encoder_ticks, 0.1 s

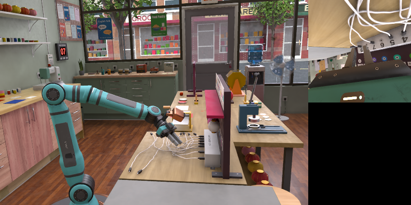R joints -21 -13 125 119 -45 -95, 631 72 79, 71 -38 -59, 46 89 -2, 22. Camera 837 -1277 611, -23 95 -22, 97 23 -4
1810,1905,3470,3406,1541,962,22

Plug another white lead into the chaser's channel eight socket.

1817,1888,3477,3427,1440,1050,22
